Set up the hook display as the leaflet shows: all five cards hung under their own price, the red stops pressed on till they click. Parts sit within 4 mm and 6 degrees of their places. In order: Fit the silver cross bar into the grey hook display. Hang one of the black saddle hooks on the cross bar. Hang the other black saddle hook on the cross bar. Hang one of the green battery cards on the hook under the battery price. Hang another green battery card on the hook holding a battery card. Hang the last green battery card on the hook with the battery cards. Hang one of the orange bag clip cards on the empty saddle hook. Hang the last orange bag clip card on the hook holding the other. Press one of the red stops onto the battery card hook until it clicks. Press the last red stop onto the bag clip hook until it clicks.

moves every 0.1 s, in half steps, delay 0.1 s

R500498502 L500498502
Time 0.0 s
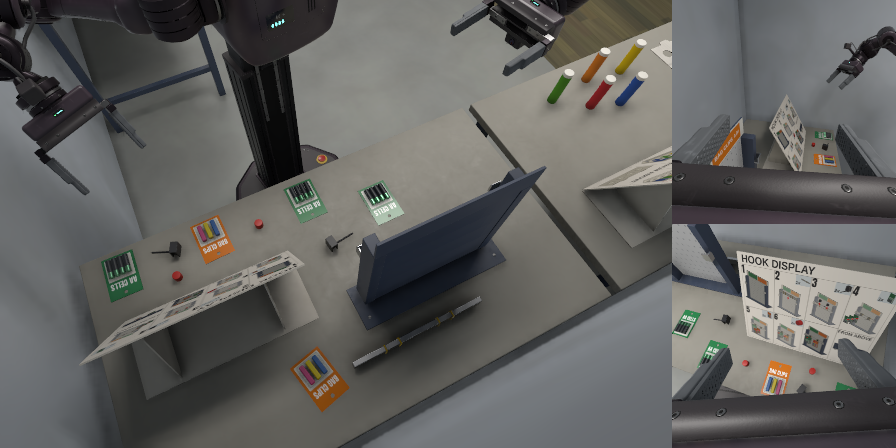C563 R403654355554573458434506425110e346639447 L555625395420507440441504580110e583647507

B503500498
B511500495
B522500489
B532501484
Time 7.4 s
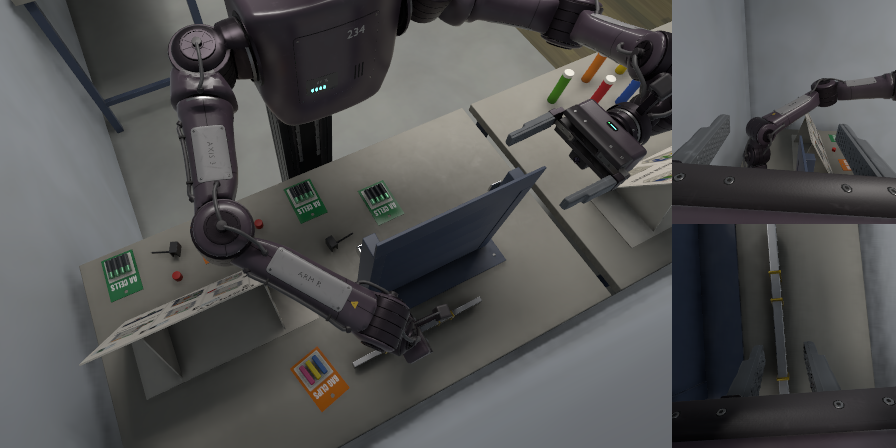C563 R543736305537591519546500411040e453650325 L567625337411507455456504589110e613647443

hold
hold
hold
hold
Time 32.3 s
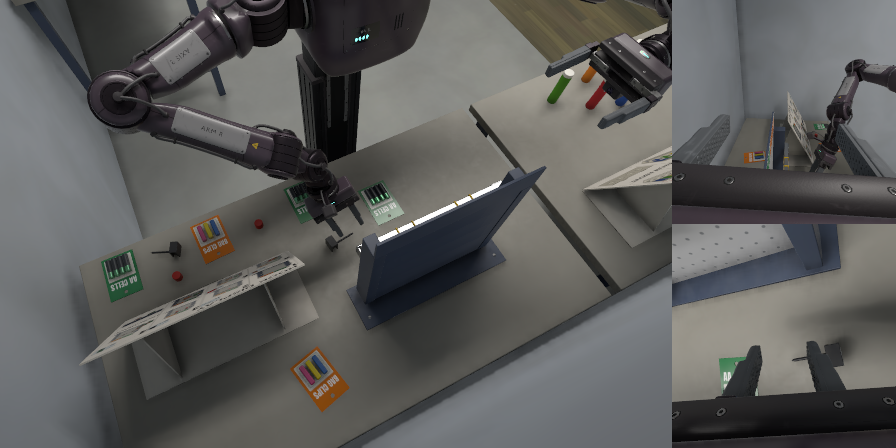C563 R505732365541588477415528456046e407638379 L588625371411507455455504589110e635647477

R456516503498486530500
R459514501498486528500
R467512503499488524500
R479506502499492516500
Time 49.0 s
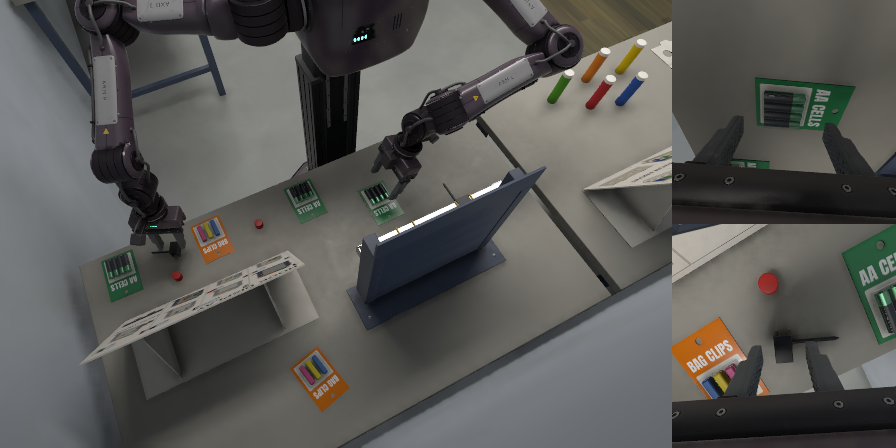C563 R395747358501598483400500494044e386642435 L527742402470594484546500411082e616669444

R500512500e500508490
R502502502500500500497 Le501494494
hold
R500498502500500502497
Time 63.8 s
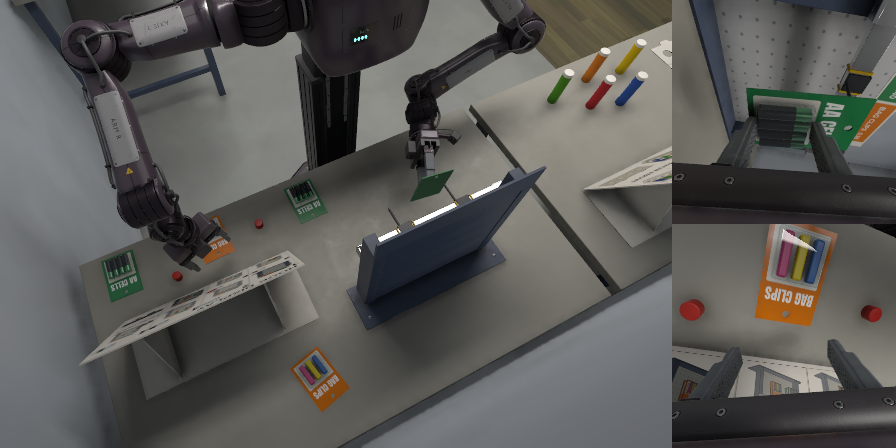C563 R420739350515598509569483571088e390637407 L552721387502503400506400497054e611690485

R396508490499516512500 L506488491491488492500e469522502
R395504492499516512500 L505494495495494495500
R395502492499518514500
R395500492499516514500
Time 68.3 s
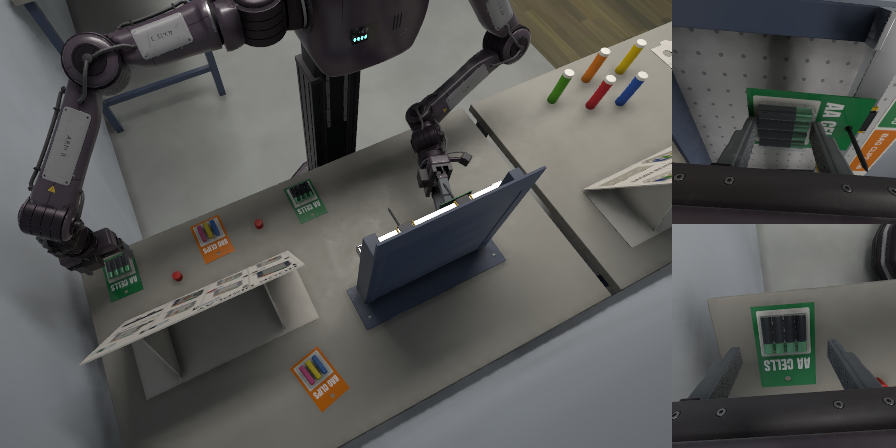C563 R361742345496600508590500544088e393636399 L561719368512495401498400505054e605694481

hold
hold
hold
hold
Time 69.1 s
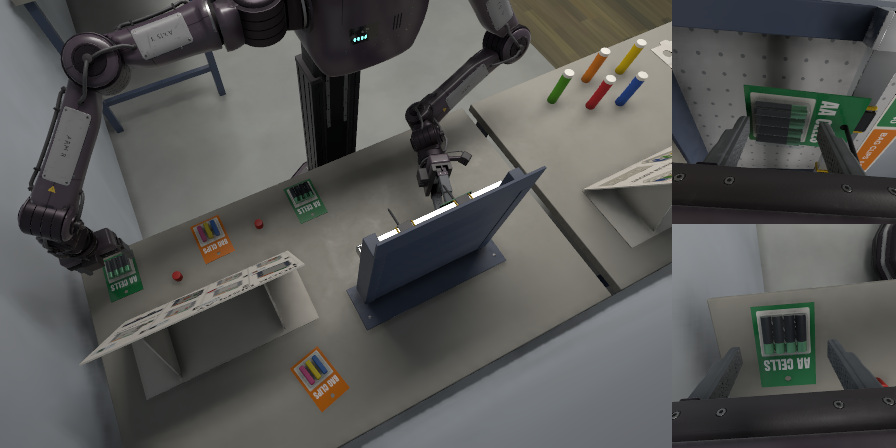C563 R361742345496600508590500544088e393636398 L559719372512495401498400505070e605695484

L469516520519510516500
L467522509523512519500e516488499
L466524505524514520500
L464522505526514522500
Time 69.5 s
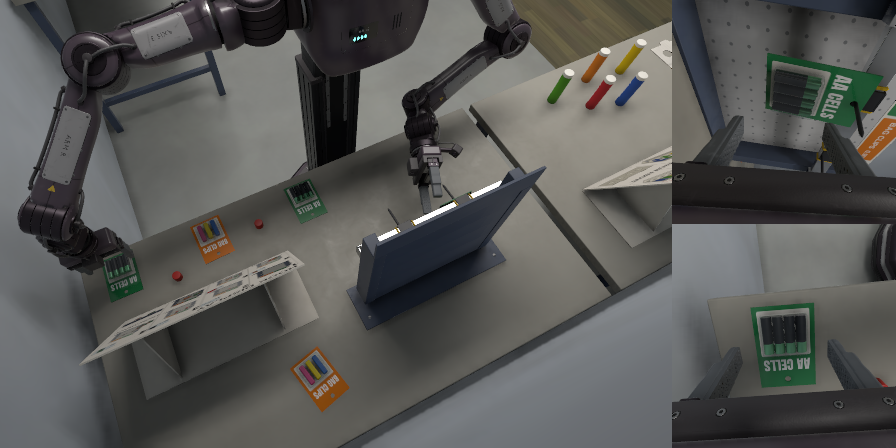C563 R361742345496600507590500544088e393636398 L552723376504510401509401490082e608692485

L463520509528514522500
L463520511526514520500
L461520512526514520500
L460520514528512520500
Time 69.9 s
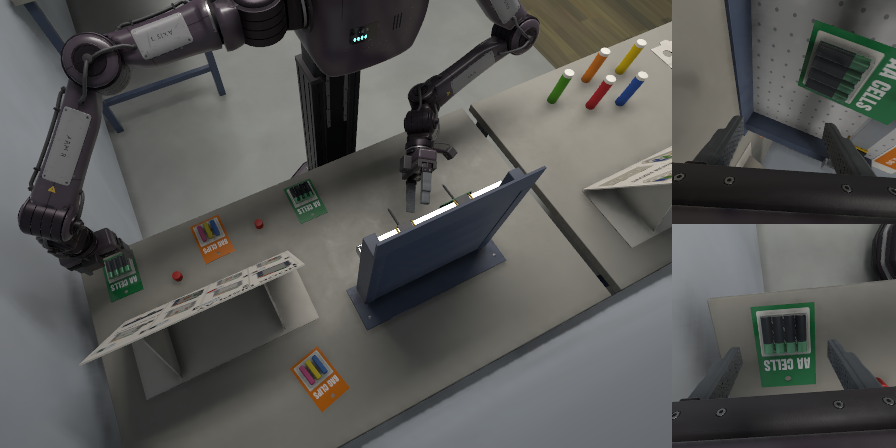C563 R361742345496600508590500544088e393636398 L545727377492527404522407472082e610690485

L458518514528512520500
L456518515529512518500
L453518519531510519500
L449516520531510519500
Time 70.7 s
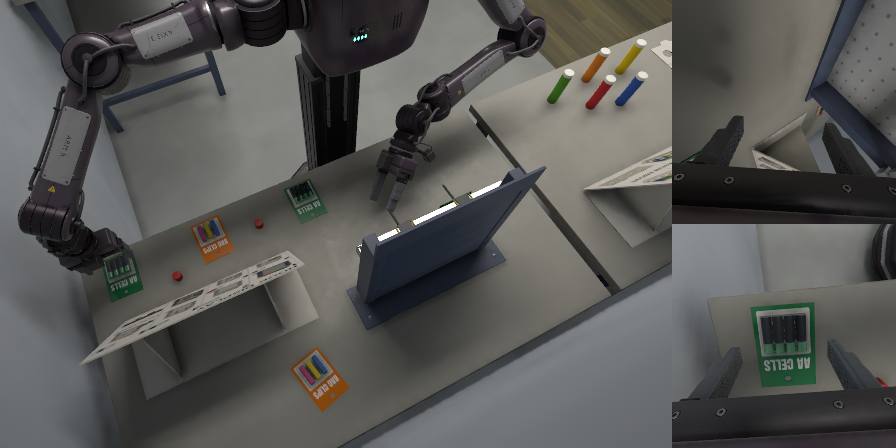C563 R361742345496600508590500544088e393636398 L523736384466561428537438430082e612689479

L432512533534504513500
L425510537534504511500
L420510538537502510500
L416510539537500508500
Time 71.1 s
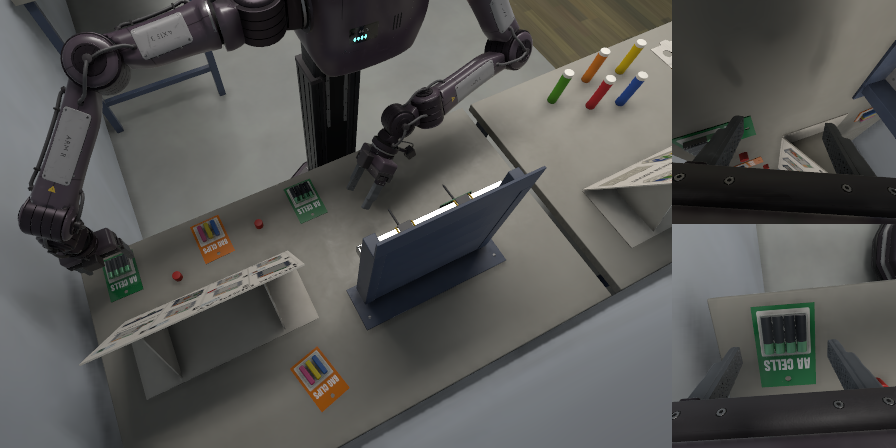C563 R361742345496600508590500544088e393636398 L508738390457573447539462416082e603695473

L413510543536498504500
L411510544535496499500
L416510541533494499500
L432508533525494497500
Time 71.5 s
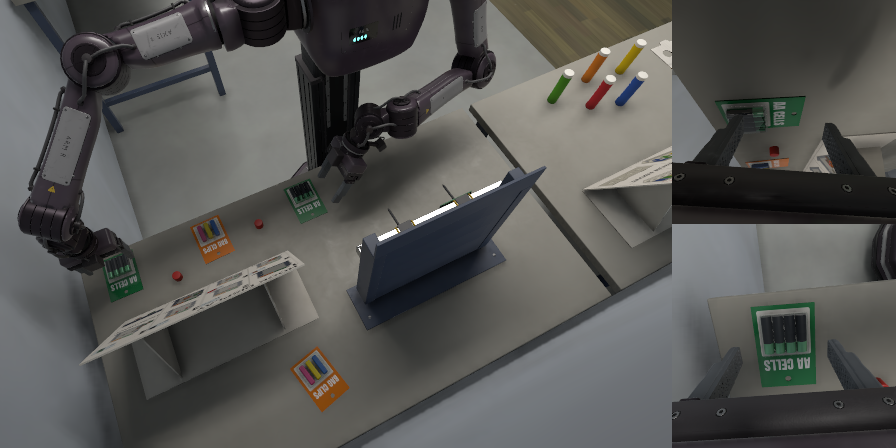C563 R361742345496600508590500544088e393636399 L489741399455584468542488410082e582704467

L454506523515496497500
L479502514509498498500
hold
hold
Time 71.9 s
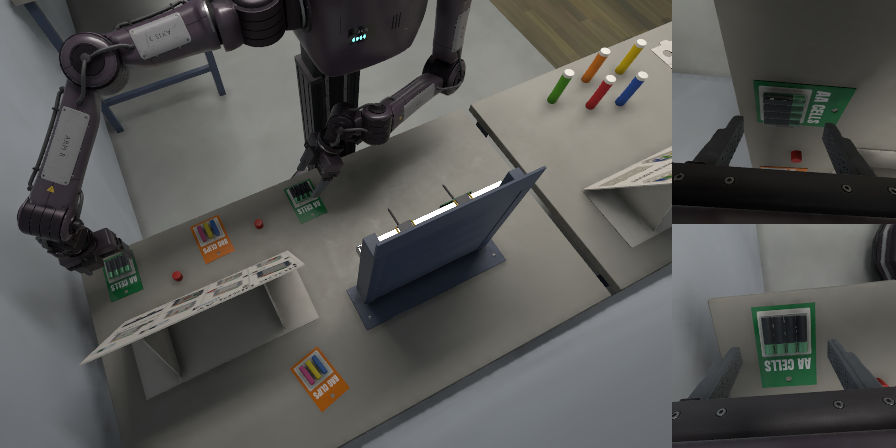C563 R361742345496600508590500544088e393636399 L478742404458588478545500411082e566707466

hold
L493514496
L485530493498500500497
L485534493
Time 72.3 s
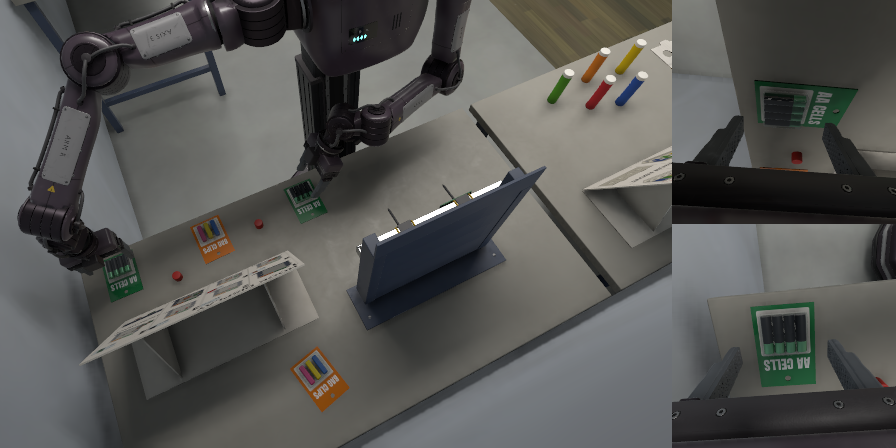C563 R361742345496600507590500544088e393636399 L477744403458588479545500411082e566706465

L489530496
L489524496500500502497
L490520498
L494510501500500500497
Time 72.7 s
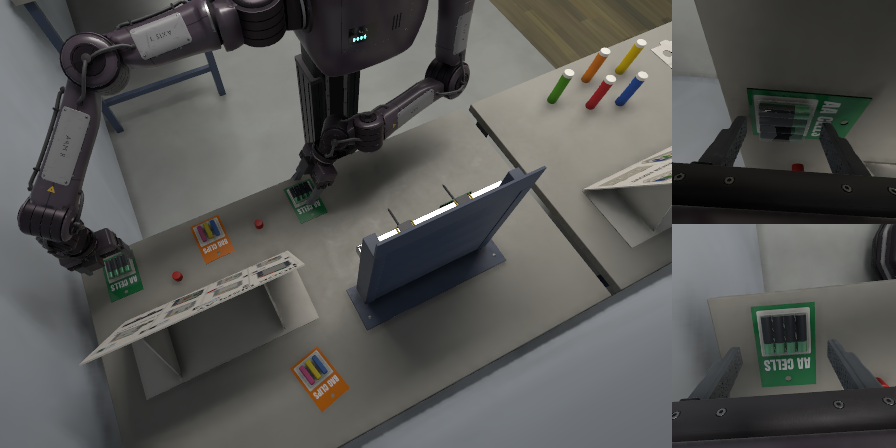C563 R361742345496600508590500544088e393636399 L473751401458588478545500411075e568705461

L500502502
L502498500500500500497
hold
L502498502500500500497
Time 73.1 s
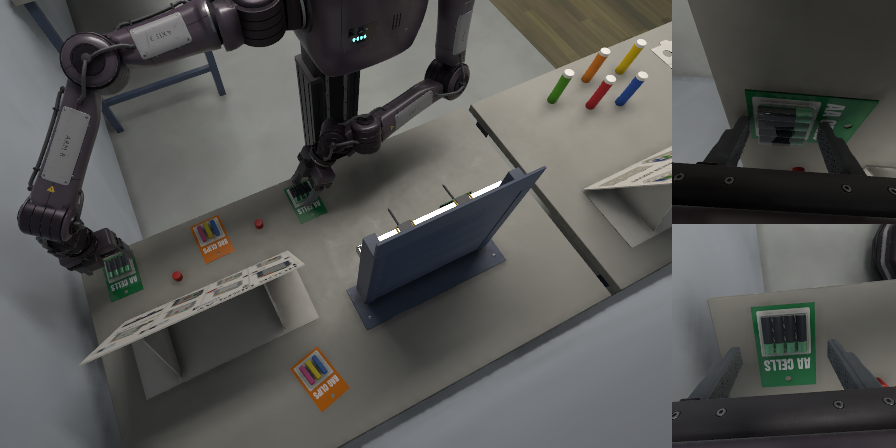C563 R361742345496600508590500544088e393636399 L473752401458588479545500411069e568705461

hold
L499500504500500502497
hold
L502498502498500500497
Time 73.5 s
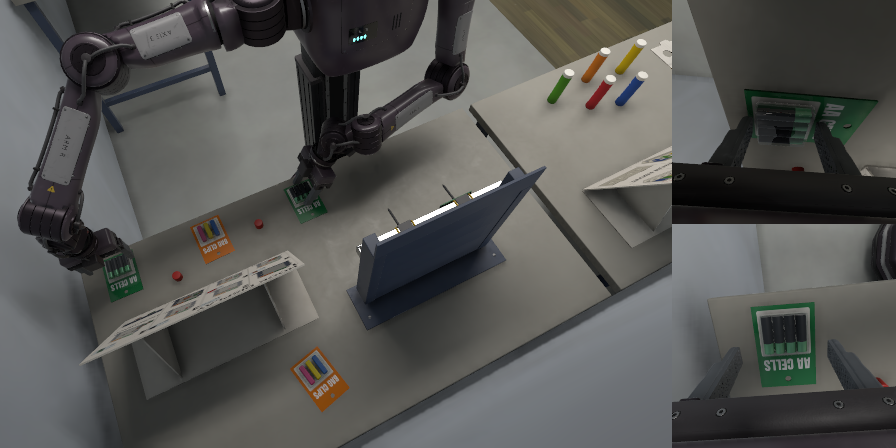C563 R361742345496600508590500544088e393636399 L473752401458588479545500411063e568705461

hold
L502498502500500500497
hold
L500500502500500500497
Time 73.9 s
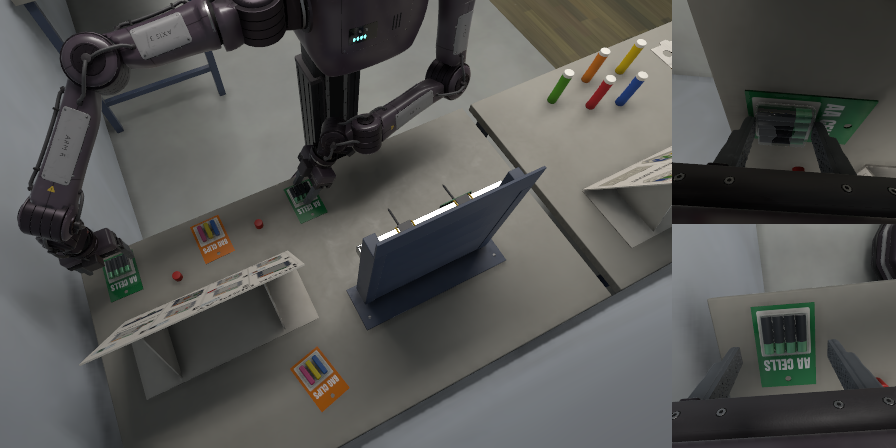C563 R361742345496600508590500544088e393636399 L473752401458588478545500411057e568705461

hold
L502498502500500500497
hold
hold
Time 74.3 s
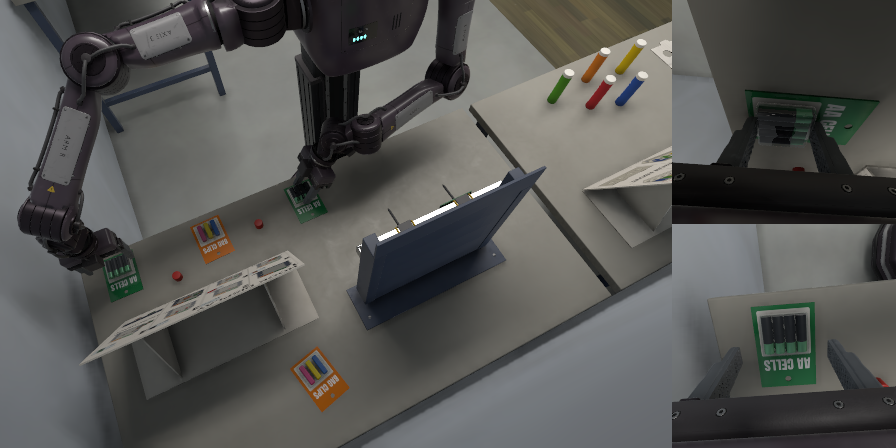C563 R361742345496600508590500544088e393636399 L473752401458588479545500411054e568705461

hold
hold
L504472501498500502500
L515450499493502503500
L542454493483504505500
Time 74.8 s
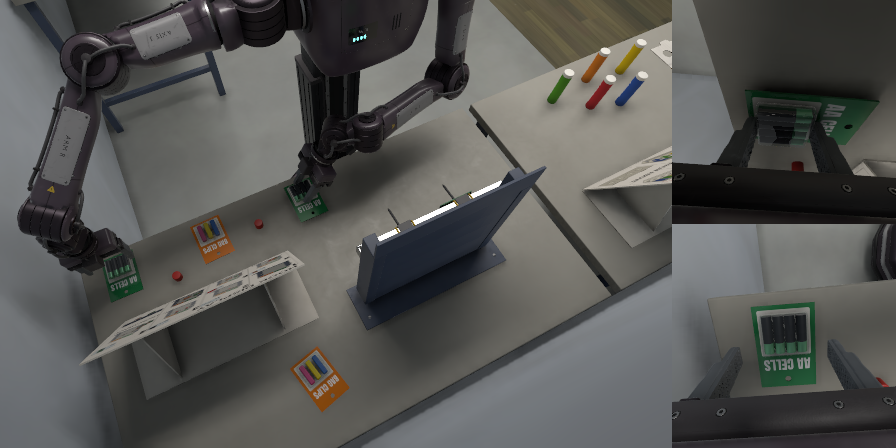C563 R361742345496600508590500544088e393636399 L474747401457587477544498410053e568705462

L571470484472506504500
L584478481467508503500
L586480481465508501500
L582484481465506499500
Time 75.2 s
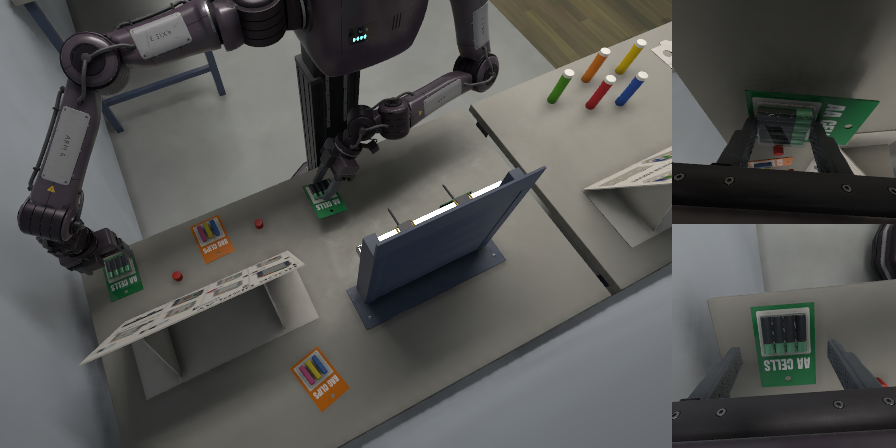C563 R361742345496600508590500544088e393636399 L489742397454580462540481411053e586702464

L577486482464504494500
L573486483465502493500
L571484484465500493500
L568484486465500491500
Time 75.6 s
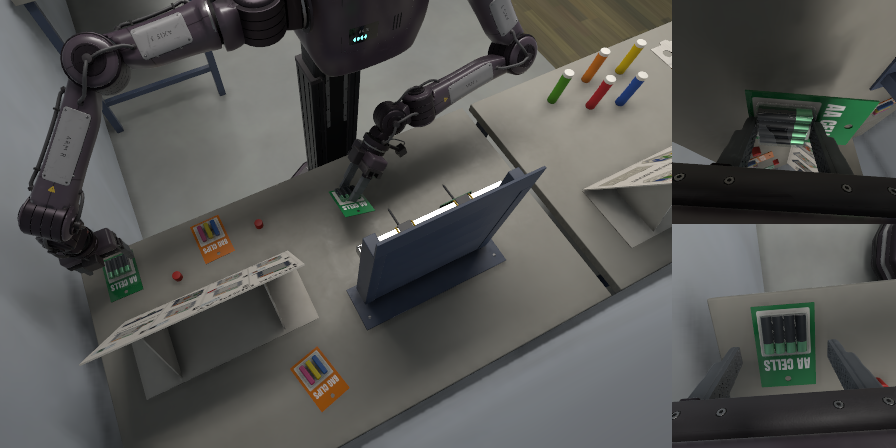C563 R361742345496600508590500544088e393636399 L506739393456570444537457418053e606692469

L566484487466498489500
L562484489466496487500
L555482491466494485500
L553480493466494485500
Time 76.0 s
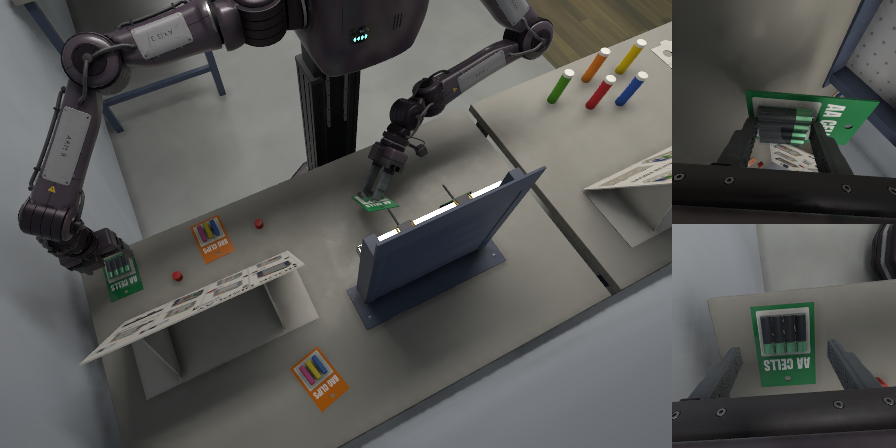C563 R361742345496600508590500544088e393636398 L521735389464555425532431435053e615685478

L550480494466492485500
L550480496468492485500
L547478500469492483500e499502512
L546478497469490483500e496504507
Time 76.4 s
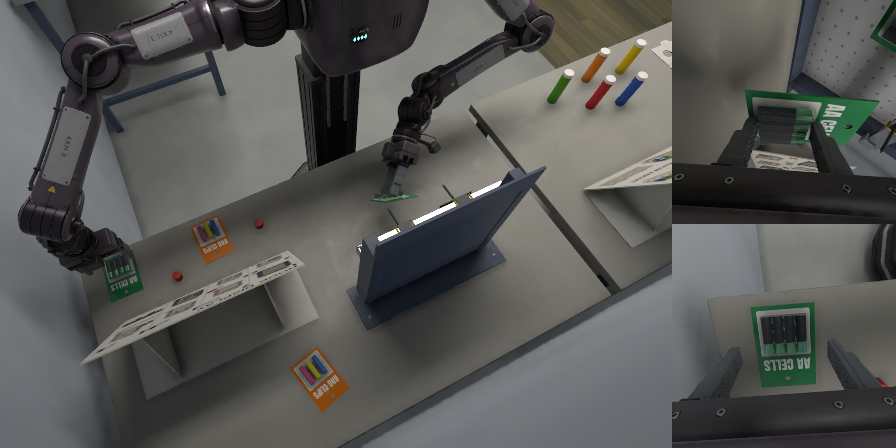C563 R361742345496600508590500544088e393636398 L532731388474538411525414455053e616685482

L543478499469490483500
L541478499469490481500
L541478499471490482500
L541478499471490482500
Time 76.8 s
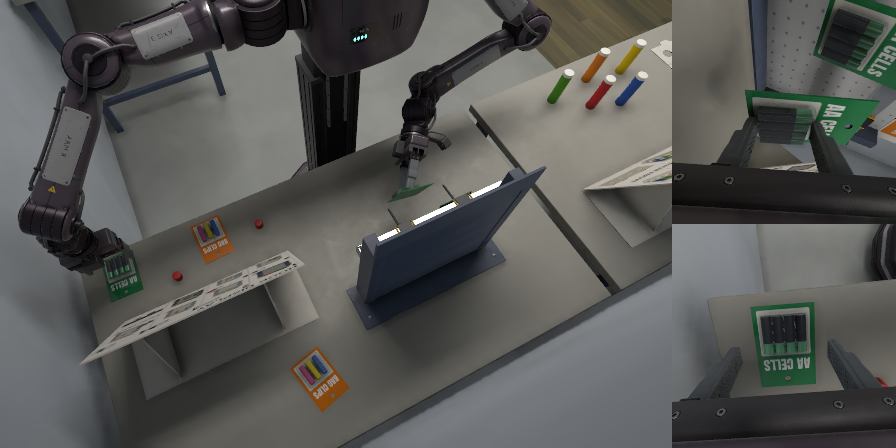C563 R361742345496600508590500544088e393636398 L540727387484522404516405475053e615686484

L542480497471488482500
L540480492473488482500
L539480490475490482500
L531484488481492486500
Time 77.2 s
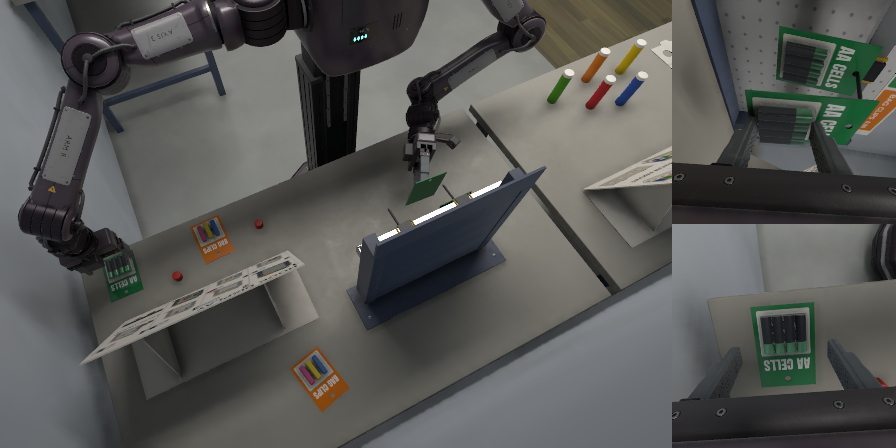C563 R361742345496600508590500544088e393636398 L549722386494503400504400496053e613688485

L522488490488494491500
L513492497493496496500
hold
hold
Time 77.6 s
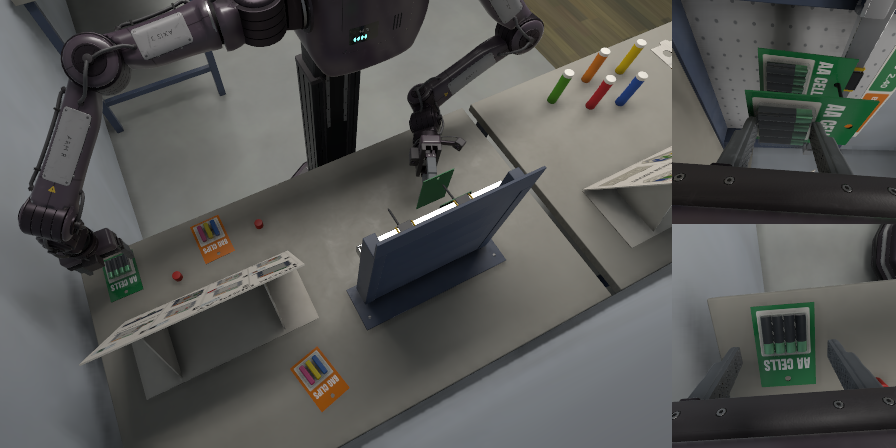C563 R361742345496600508590500544088e393636398 L553720384497495400498400505053e612689485

L504498489
L511496476500498500500
L513494476e504498480
L512496480
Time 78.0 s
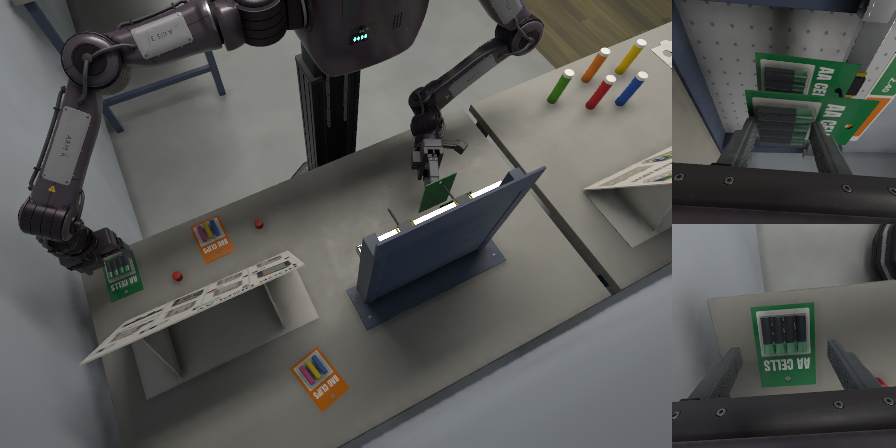C563 R361742345496600508590500544088e393636398 L555720380498495400498400505053e612689483

L513496478
L513496476
L515498477
L515498479
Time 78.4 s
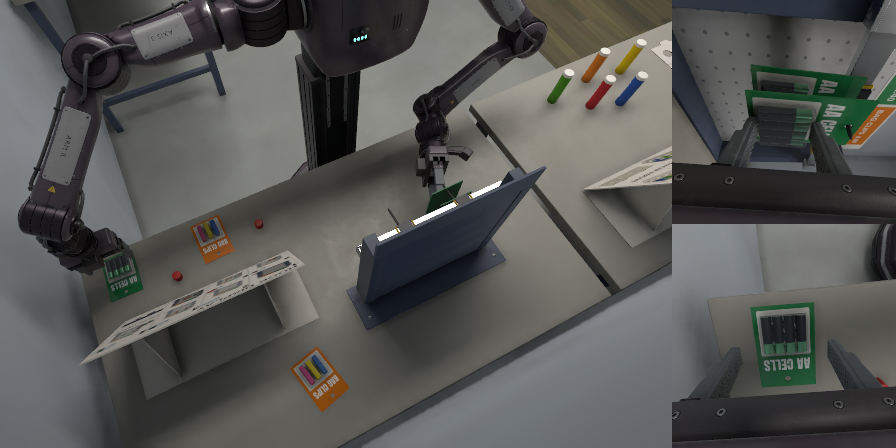C563 R361742345496600508590500544088e393636399 L557719375498495400498400505053e613688480

L509498488
hold
hold
hold
L501498504500500500516
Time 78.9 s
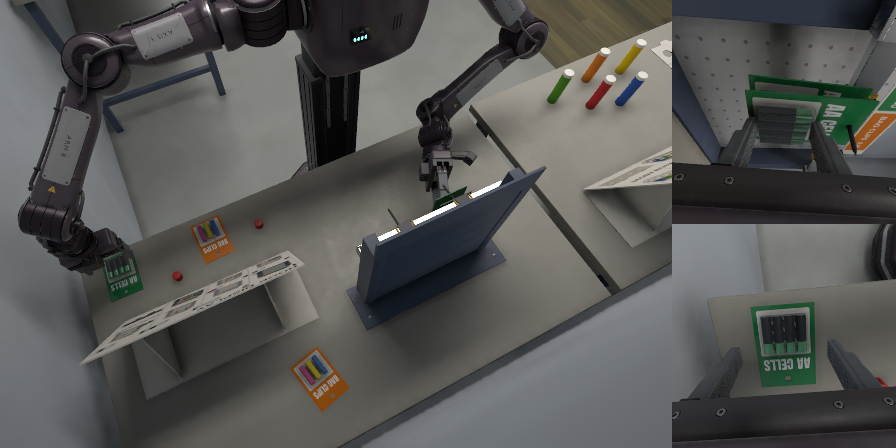C563 R361742345496600508590500544088e393636399 L559719372498495400498400505053e613688479

hold
hold
hold
hold
hold
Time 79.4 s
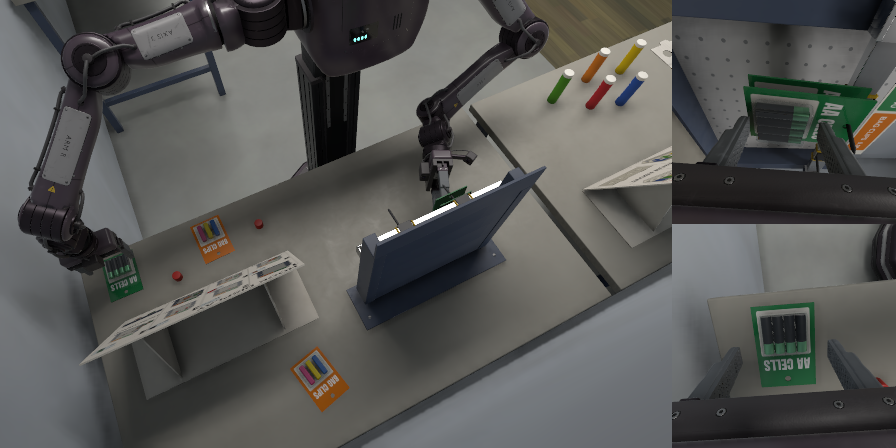C563 R361742345496600508590500544088e393636399 L559719372498495400498400505069e613688479

hold
hold
R499514506502500502497
R498530508505502503500
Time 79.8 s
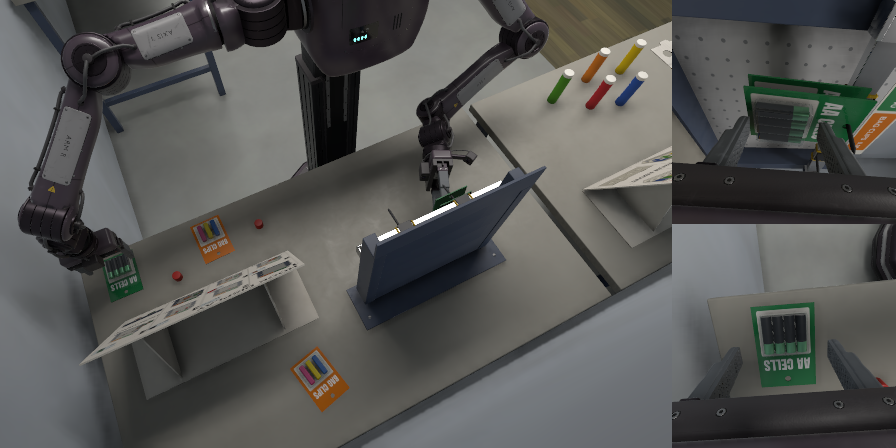C563 R361742345496600508590500544088e393636398 L559719372498495400498400505069e613688479

R500536508
R500532508502500500500
R498526508502500500497
R499520506
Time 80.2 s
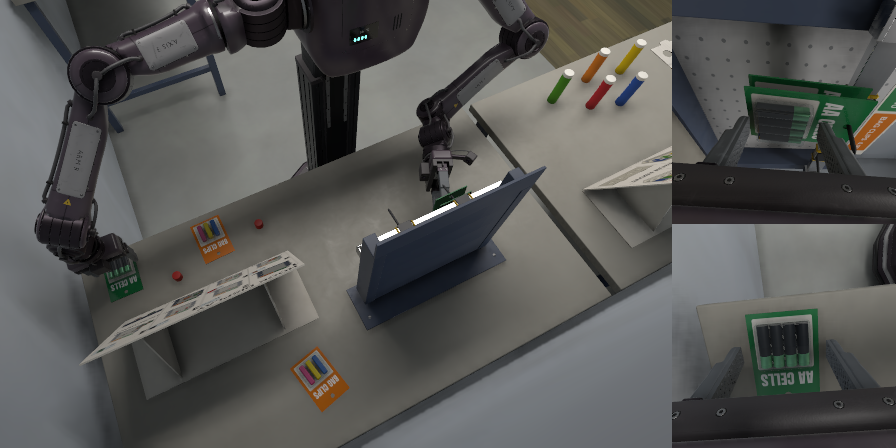C563 R361751347495599511590500544082e397638392 L559719372498495400498400505069e613688479

R501512504500500500497
hold
R502498502498500500497
hold
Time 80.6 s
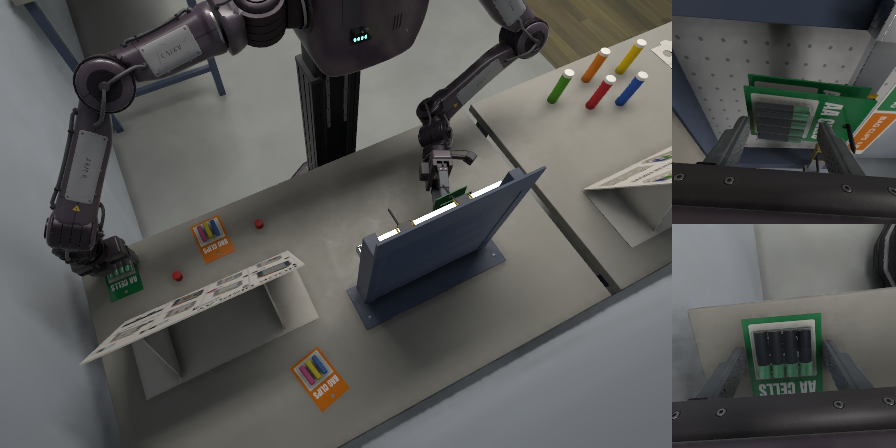C563 R360753347495599511590500544079e398638390 L559719372498495400498400505069e613688479

R501496504500500502497
hold
R500496502500500500497
hold
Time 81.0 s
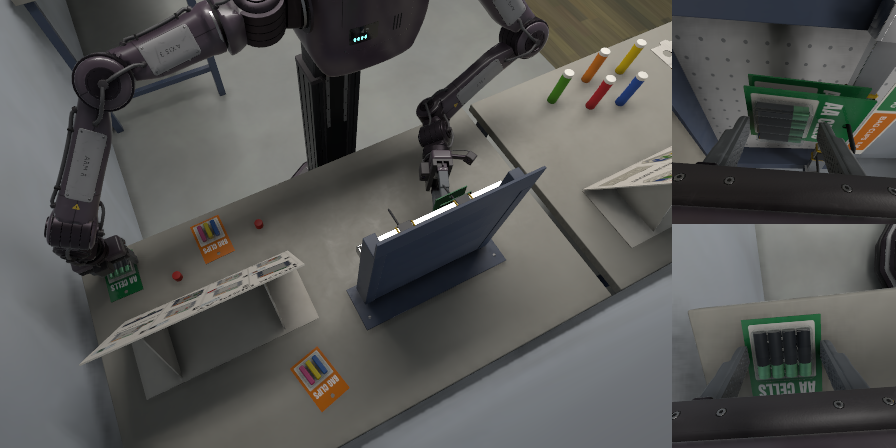C563 R361753347494599511590500544073e397638391 L559719372498495400498400505069e613688479

R502498502500500500497
hold
R502498502500500500497
hold
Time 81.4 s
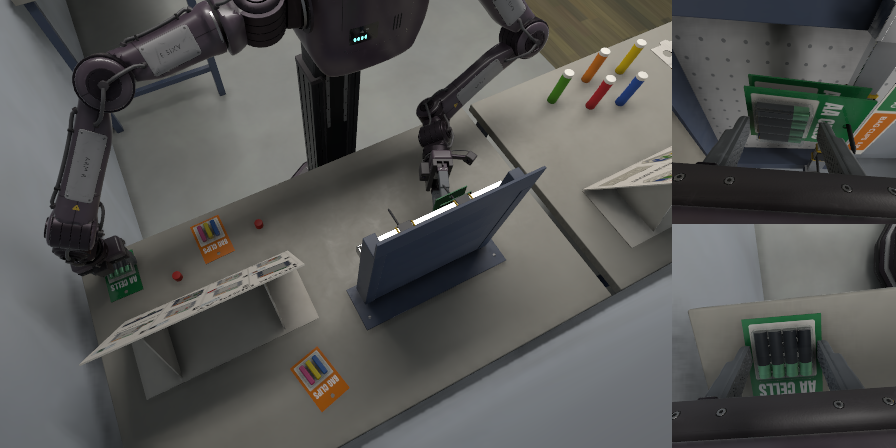C563 R360753347495599511590500544067e397638391 L559719372498495400498400505069e613688479

R501496504500500500497
R501496504
R502498502500500500497
hold
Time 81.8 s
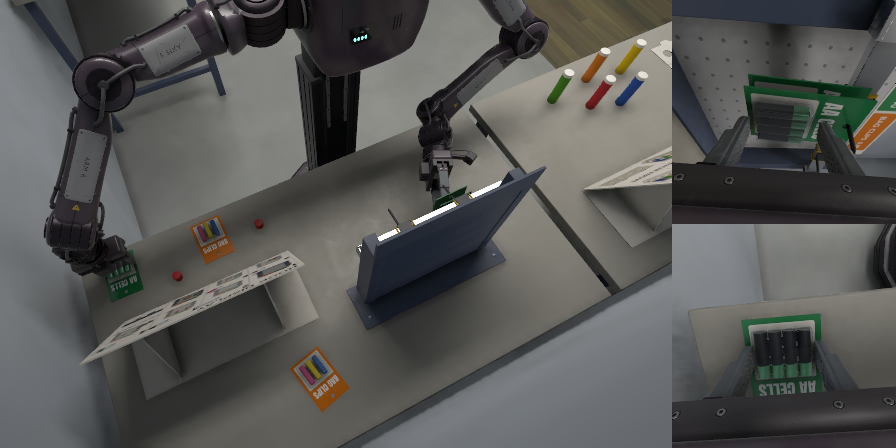C563 R360753347495599511590500544061e397638391 L559719372498495400498400505069e613688479

R502498502498500500497
hold
hold
hold
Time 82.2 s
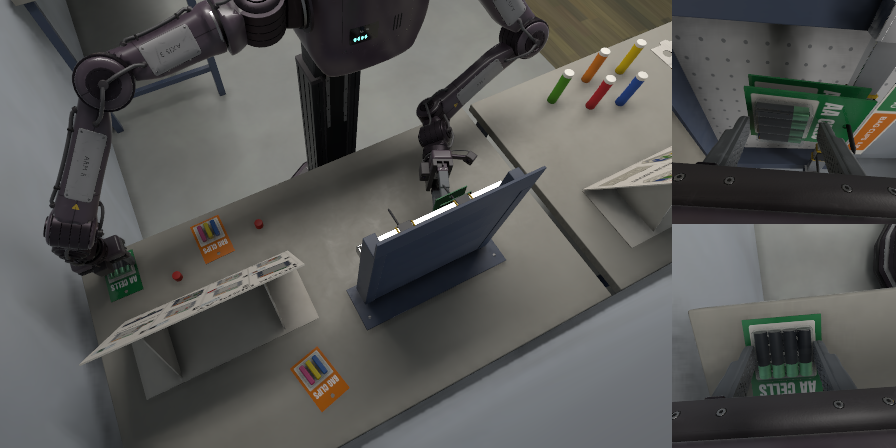C563 R360753347495599511590500544059e397638391 L559719372498495400498400505069e613688479

hold
R506474501 L489500522
R518450500497500497500 L485500544
R551452501491502492500 L506504559508502502500
R582466499486502487500 L538506563518504502500
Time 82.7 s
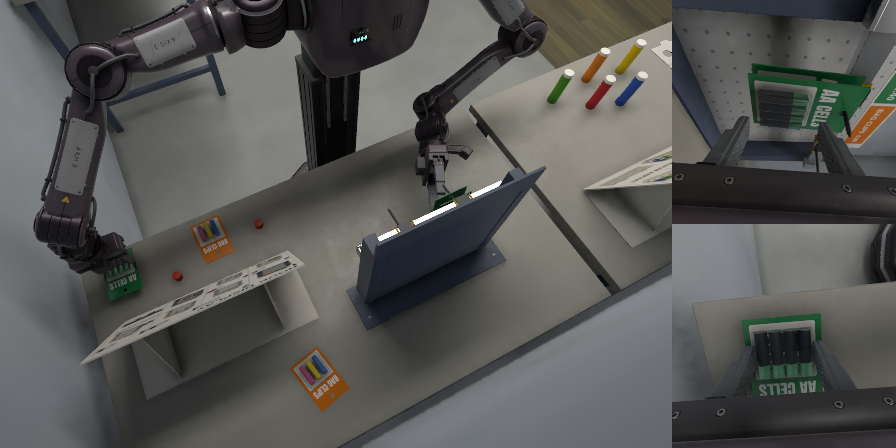C563 R366746346498600508590498543059e393636399 L558720380497498400498400502069e615686484

R595474498482500488500 L563510558526506501500
R594480500479500492500 L577514549531506500500
R593484503477500493500 L585516543533504501500
R591484507475500493500 L584514538533504501500
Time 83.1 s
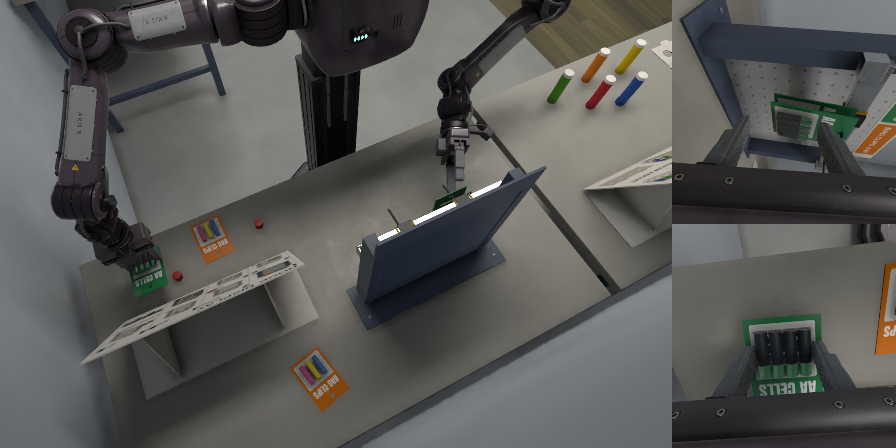C563 R386742346504600493590499544059e387635415 L574723391494520402498402480069e627667497

R590484511473500492500 L585514534535504499500
R589486513475498495500 L585514534535502499500
R591488515475498495500 L580512535531500498500
R591490515475498493500 L573510534529500500500
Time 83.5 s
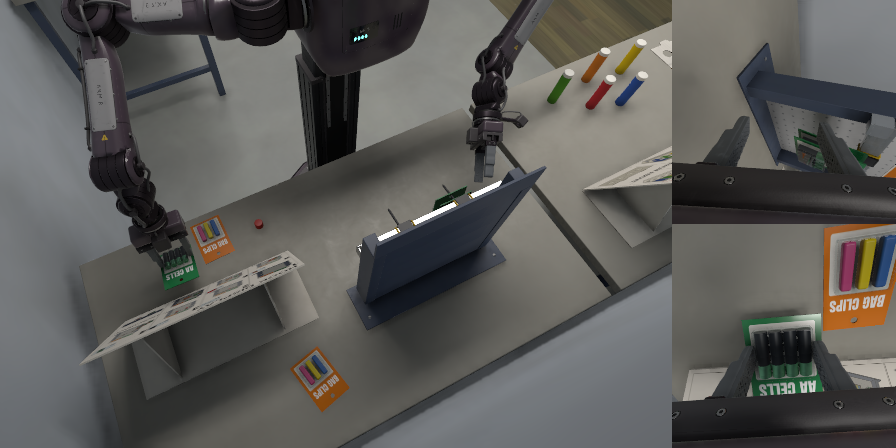C563 R404739348508597476590504544059e386635427 L590726397493542410497409458069e631651505

R590492517475496493500 L558508527523500499500
R590494519475494493500e502510547 L539504518516500499500
R590494521475494493500 L518502512
R590494519475494491500
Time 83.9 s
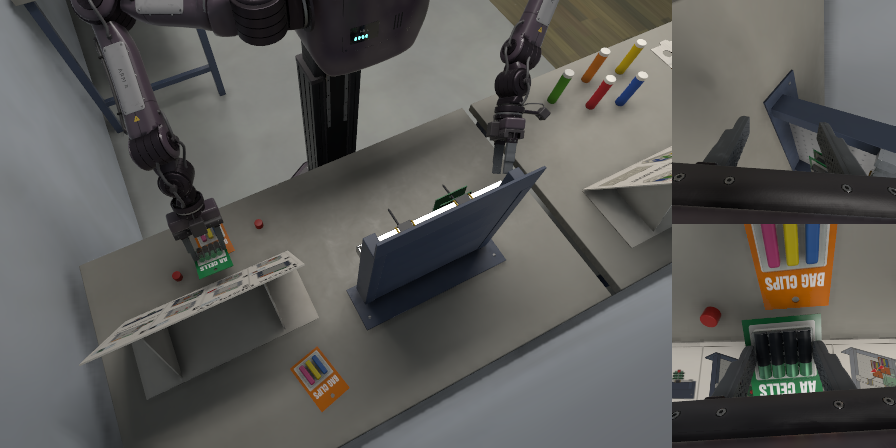C563 R424738351513590458589508545059e386636437 L601727402493555417497417445069e630639512

R589496523476492489500
R589496523478492489500
R589494525478492487500e497490477
R589494525478492487500e493476425
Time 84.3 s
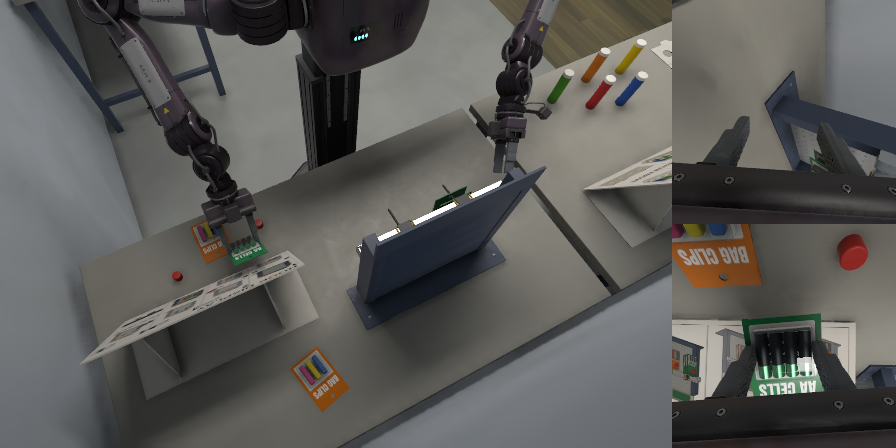C563 R444737356523580444587509549059e387638442 L601727402493555417497417445069e630639512

R581494523482492488500e499462369
R573492522482494488500e515474333
R577494524482496488500e535514327
R582490526481498486500
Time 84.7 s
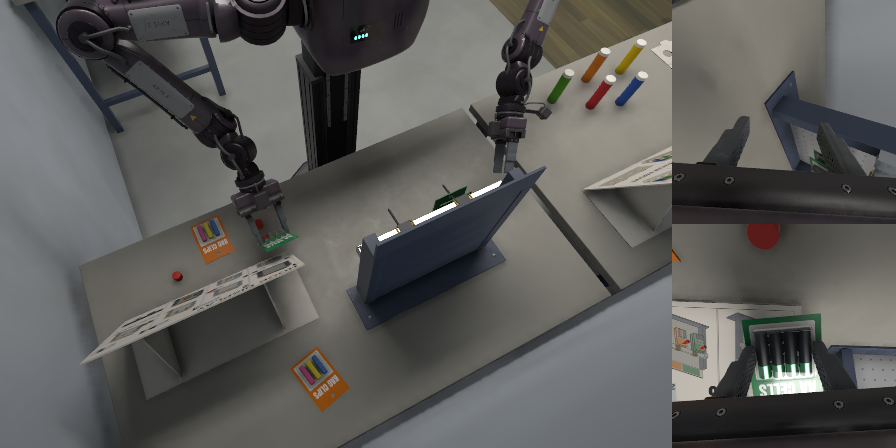C563 R462737361532569436585509552059e387631416 L601728402493555417497417445069e630639512

R586484527479500485500e575588357
R586482528480502488500e583614397
R575484524484504488500e568608447
R555486520488504491500e541586488 L500498502
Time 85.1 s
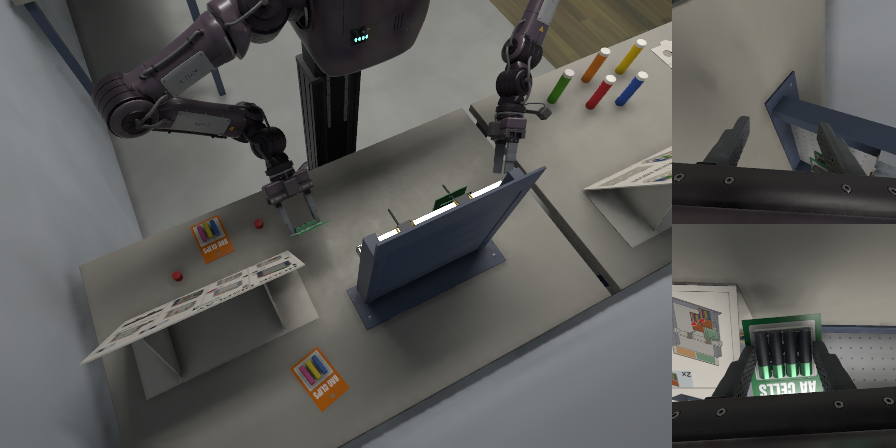C563 R481734367539557427585508551059e402649387 L601727402493555417497417445069e630639512

R541488517489502494500e514568521
R538490514489502494500e497560544
R540490515489502494500e494560558
R546488516489504494500e500568567
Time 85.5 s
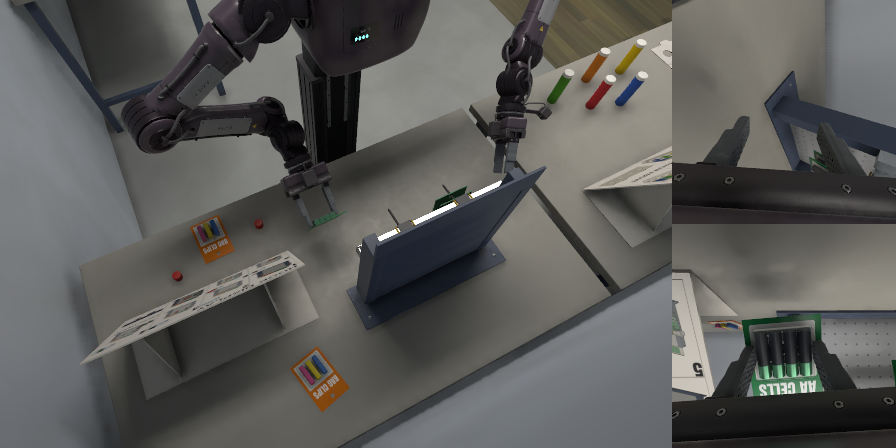C563 R492731371540547421587508549059e407669393 L601727402493555417497417445069e630639512

R552486517488504491500e509574572
R559484519488504491500e523576574
R571480523486506491500e539582584
R579478525482506490500e555584596
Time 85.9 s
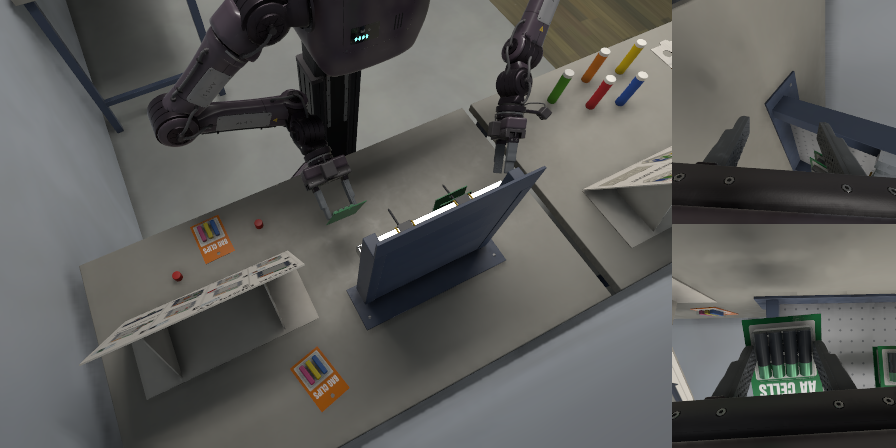C563 R503729374540539417589507545059e409682405 L601727402493555417497417445069e630639512

R583478524482506490500e563574599
R585480522484506488500e569560598
R585482522486504489500e571546597
R584484520486502489500e573534591
